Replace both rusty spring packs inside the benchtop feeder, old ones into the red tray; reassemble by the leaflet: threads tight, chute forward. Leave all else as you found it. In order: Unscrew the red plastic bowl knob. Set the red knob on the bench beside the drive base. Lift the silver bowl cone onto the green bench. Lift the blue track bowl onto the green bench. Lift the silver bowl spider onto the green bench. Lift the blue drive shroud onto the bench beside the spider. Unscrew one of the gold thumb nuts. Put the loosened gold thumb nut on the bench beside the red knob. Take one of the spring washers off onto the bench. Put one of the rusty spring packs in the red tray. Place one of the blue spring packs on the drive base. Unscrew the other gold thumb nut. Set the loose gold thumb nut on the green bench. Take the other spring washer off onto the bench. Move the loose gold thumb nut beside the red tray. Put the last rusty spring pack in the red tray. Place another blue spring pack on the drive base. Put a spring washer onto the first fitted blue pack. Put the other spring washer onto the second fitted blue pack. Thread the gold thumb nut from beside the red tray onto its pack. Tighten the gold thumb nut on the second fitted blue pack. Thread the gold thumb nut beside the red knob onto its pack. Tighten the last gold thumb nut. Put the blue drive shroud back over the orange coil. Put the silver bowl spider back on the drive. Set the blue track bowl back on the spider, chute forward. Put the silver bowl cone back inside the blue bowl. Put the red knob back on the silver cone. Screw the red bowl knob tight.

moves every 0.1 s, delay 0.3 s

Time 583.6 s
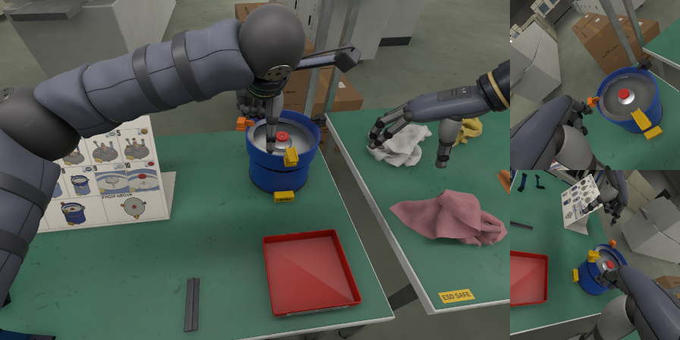C548 R570572329500600500413500548096t515488623i521606624m504606625r487607622l472604602e634550257 L504569343500600500511500401071t515512623i515396624m506456578r490460570l478461563e429541308 E494548

Ri496500500m501449480r500456492l502471507 Lr500500499
Ri495500500m502445456r502438465l506442491
Rm502465456r503452448l507441464
Rm501487473r503477457l505466455
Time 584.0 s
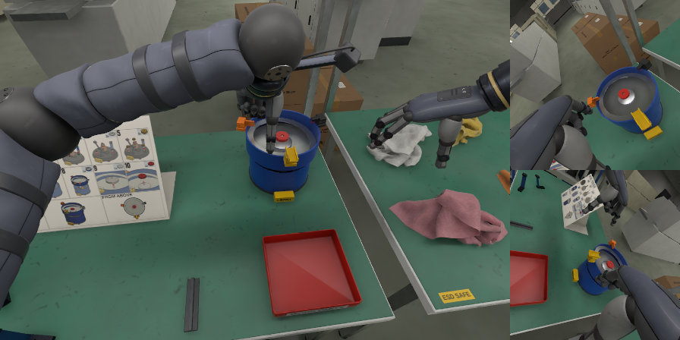C548 R570572329500600500413500548095t515488623i519606624m504591624r487597623l472601604e634550257 L504569343500600500511500401071t515512623i515396624m506456575r490460567l478461560e429541308 E494548

Rr501496479l501493468
Rm500499495l500501486
Rr500501496l500500494
hold
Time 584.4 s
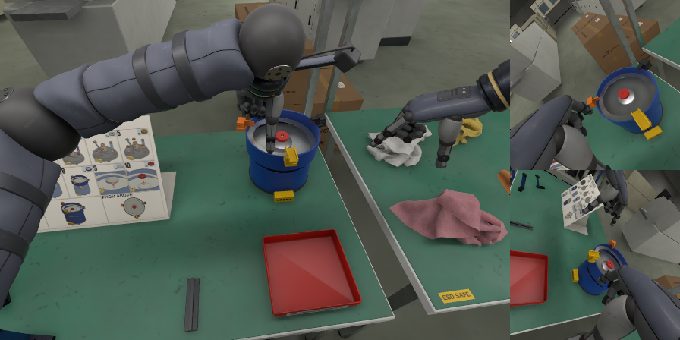C548 R570572329500600500413500548072t515488623i515605624m506544579r490540572l479538569e634550257 L504569343500600500511500401071t515512623i515396624m506456575r490460566l479461560e429541308 E494548

Rr500500498
Rr500500499
hold
R499500501 L498499499
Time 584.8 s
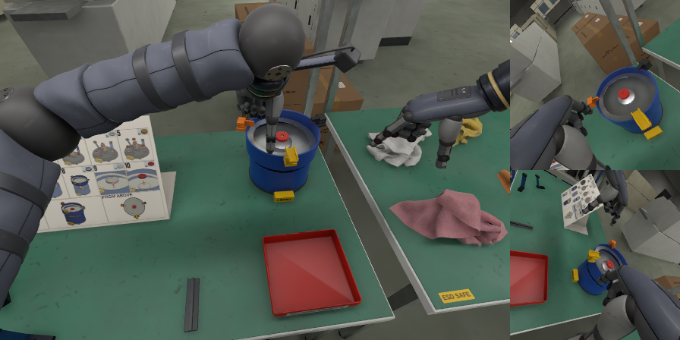C548 R570572329500600500413500548072t515488623i515605624m506544575r490540567l478539560e634550257 L504569343500600500511500401071t515512623i515396624m506456575r490460566l479461560e429541308 E494548

R492498509499500498500 L488494496500503500500e484490496
R482496518498499496500 L474488492500507500500e466478490
R472497529497499494500 L458487488500512500500e447478482
R465499536496499492500 L446490483499515500500e436491475
R462501538496499492500 L440493481499516500500
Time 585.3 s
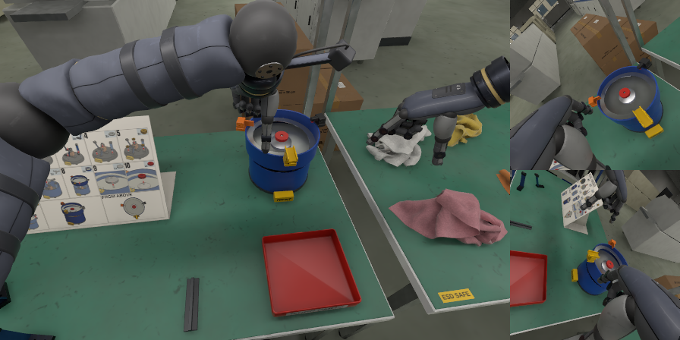C548 R567572332502600498412503548072t515488623i515605624m506544575r490540566l478539559e630555267 L498566341500600500506500400071t515512623i515396624m506456575r490460566l479461560e421537306 E494548

R462503538496499491500 L439494480500517500500
R464505538496499491500 L440495479500517500500
R464507538497499492500 L441496479499517500500
R464510538497498492500 L440498480499517500500
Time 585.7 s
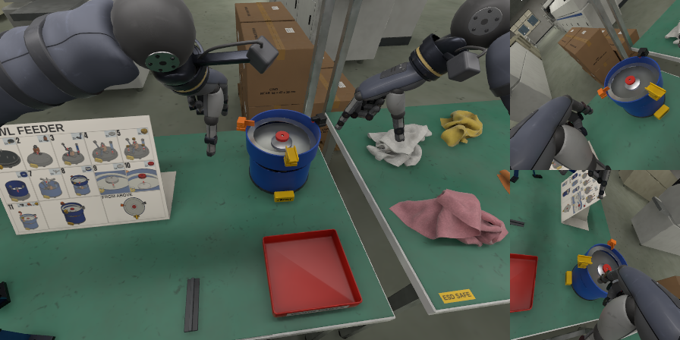C548 R553572348514599492413516546072t515488623i515605624m506544575r490540566l478539559e614561293 L475563333500600500483500401071t515512623i515396624m506456575r490460566l479461560e394537293 E494548

R464512539497498492500 L440500480499517500500
R465516538497499492500 L440501480499517500500
R467520536497499492500 L440502480500517500500
R470526533498499493500 L440504481500517500500
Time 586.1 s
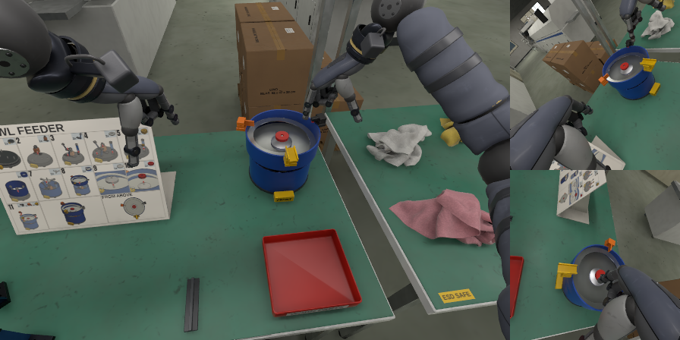C548 R538576364526596486414529543072t515488623i515605624m506544575r490540566l478539559e593559311 L449562325500600500459500409071t515512623i515396624m506456575r490460566l479461560e371544270 E494548

R474531529499499494500 L441507481499517500500
R482533521499499496500 L445510482499516501500
R491531512500499498500 L450513484500514501500
R498521506 L464516487500511500500
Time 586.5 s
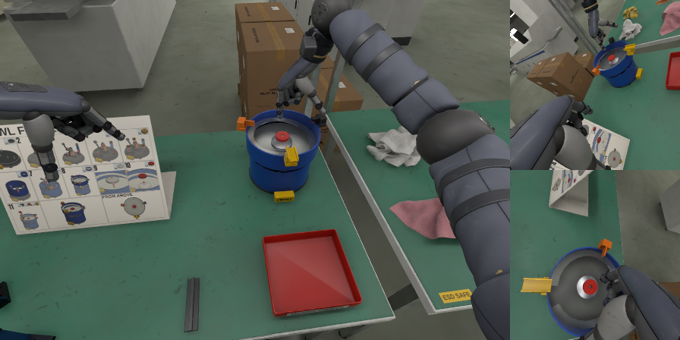C548 R525586378536591482418541540072t515488623i515605624m506544575r490540566l478539559e572556319 L423564316501600500437500422071t515512623i515396624m506456575r490460566l479461560e361548243 E494548

R501509502501500500500 L478518492500507500500
L490512497
L497505499
hold
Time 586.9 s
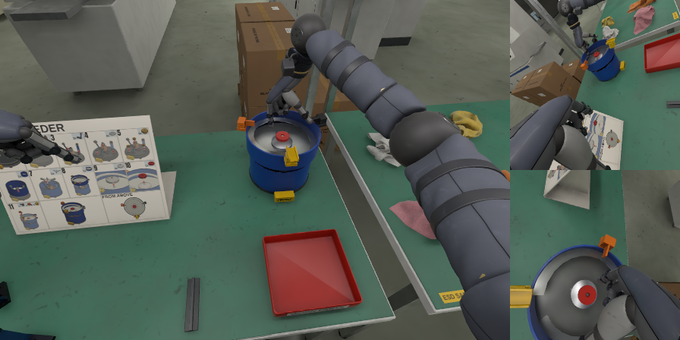C548 R522595382538591482418542539072t515488623i515605624m506544575r490540566l478539559e566558320 L407570311501600500426501433071t515512623i515396624m506456575r490460566l479461560e359547227 E494548

hold
hold
hold
hold
hold
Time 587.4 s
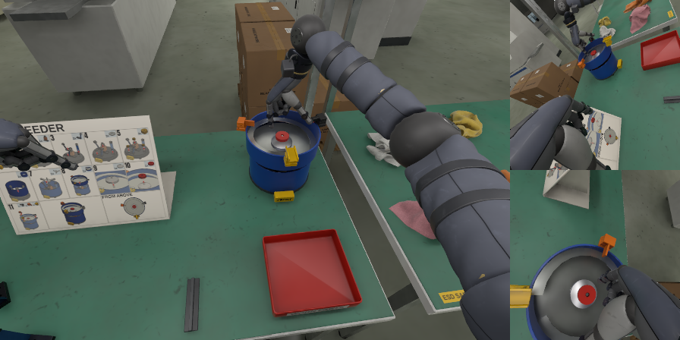C548 R522595382538591482418542539072t515488623i515605624m506544575r490540566l478539559e567558320 L406571311500600500425500434071t515512623i515396624m506456575r490460566l479461560e359547226 E494548

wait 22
R501505498
R501511497
R501513498
R501511500e503502499
R501506500
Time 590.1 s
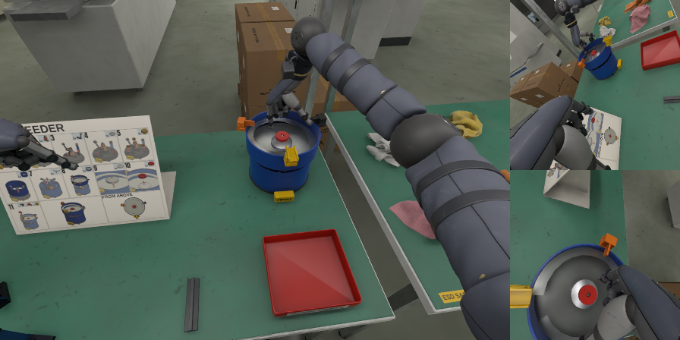C548 R522597381538591482418542539072t515488623i515605624m506544575r490540566l478539559e568560319 L406571311500600500425500434071t515512623i515396624m506456575r490460566l479461560e359547227 E494548

hold
hold
hold
R500500500
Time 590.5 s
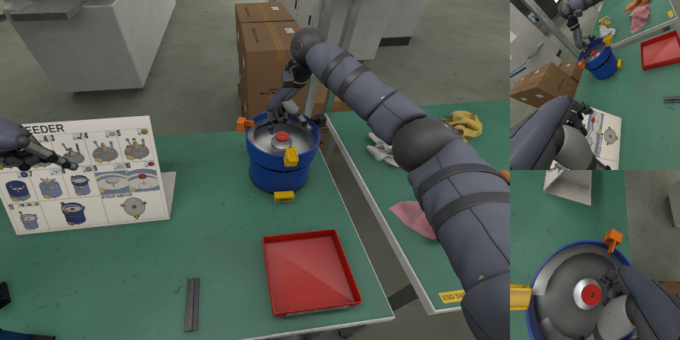C548 R523600381538591482418542539072t515488623i515605624m506544575r490540566l478539559e569561319 L406572311500600500425500434071t515512623i515396624m506456575r490460566l479461560e359547226 E494548

hold
hold
hold
hold
hold
hold
hold
hold
hold
R500500500
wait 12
R503501489500501500500
R507501479
R513501479
R516500485499500500500
R518500493
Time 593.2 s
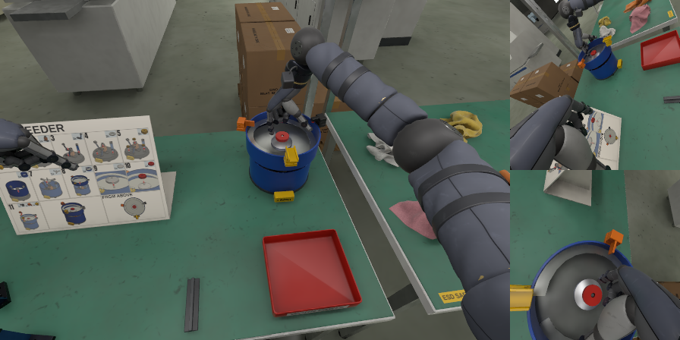C548 R523600378538591482419542540072t515488623i515605624m506544575r490540566l478539559e574563317 L406572310500600500425500434071t515512623i515396624m506456575r490460566l479461560e359547226 E494548

R519500499i499495502
R519500506i498493502
R518501512i497493502
R513501518i492492502
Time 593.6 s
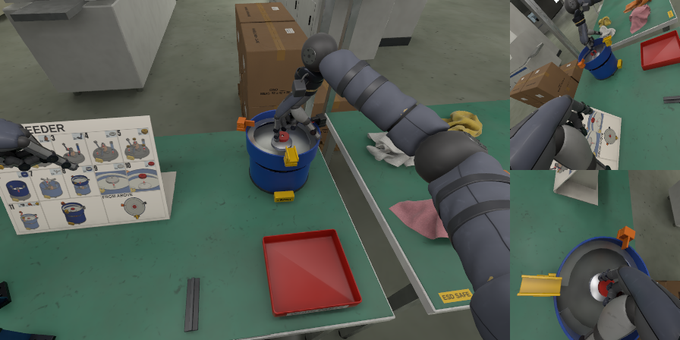C548 R529600373538591482418542539074t515488623i518610622m506544575r490540566l478539559e581565315 L406572311500600500425500434071t515512623i515396624m506456575r490460566l479461560e359547227 E494548

R507502523
R497502522i491503498
R489500516i495506497
R484498508i498508497
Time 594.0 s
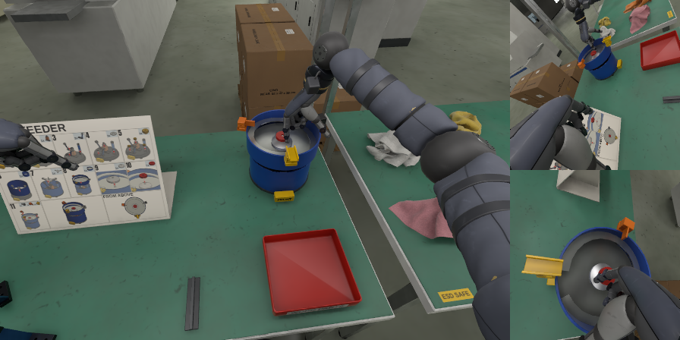C548 R535600377538591481418542538068t515488623i517598626m506544575r490540566l478539559e579563317 L406571311500600500425500434071t515512623i515396624m506456575r490460566l479461560e359547227 E494548

R481499502i500510497
R482500495i502507498
R484500489i503504499
R489500484i505499501
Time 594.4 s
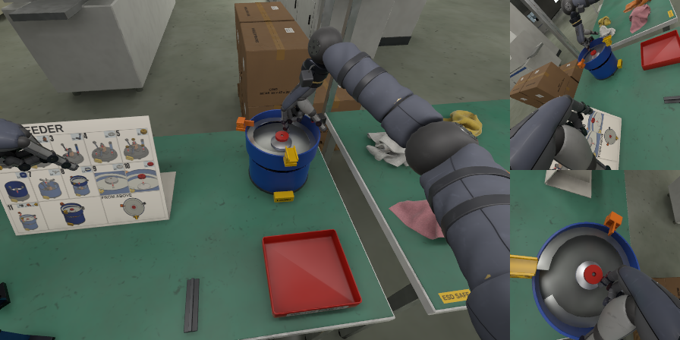C548 R531600382538590481419543540069t515488623i511600624m506544575r490540566l478539559e572561318 L406572311500600500425500434071t515512623i515396624m506456575r490460566l479461560e359547226 E494548

R495499481i506494503
R504499482i506491504
R512500485i504488505
R517501491i502486505
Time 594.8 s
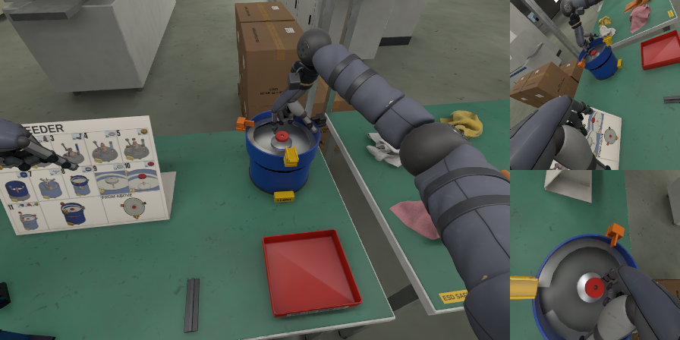C548 R525600378538591481419542540074t515488623i512610621m506544575r490540566l478539559e574564317 L406572310500600500425500434071t515512623i515396624m506456575r490460566l479461560e359547226 E494548

R519501498i499486504
R519500505i499488502
R515500511i499494501
R508500515i498507498
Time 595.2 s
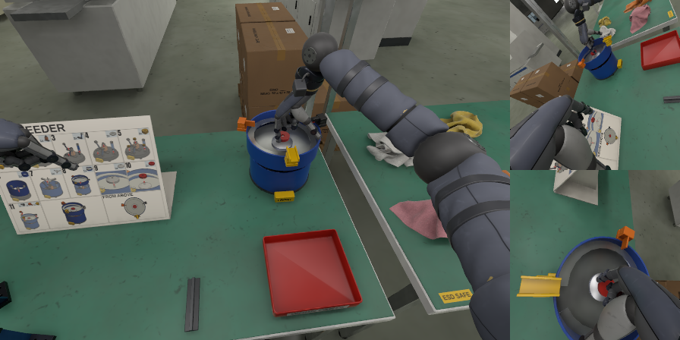C548 R530600373538591482418542539070t515488623i519601626m506544575r490540566l478539559e581565315 L406572311500600500425500434071t515512623i515396624m506456575r490460566l479461560e359547227 E494548

R502500517i497512497
R496499516i498511497
R489500514i499511497
R483499509i500511497
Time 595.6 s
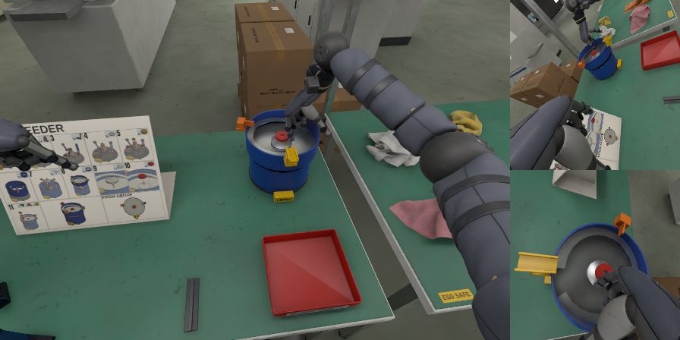C548 R535600377538591481419543539067t515488623i517595626m506544575r490540566l478539559e578564316 L406572310500600500425500434071t515512623i515396624m506456575r490460566l479461560e359547226 E494548

R479499502i501512496
R480500494i502510496e496498501
R483500488e502501499
R490499483i504504499
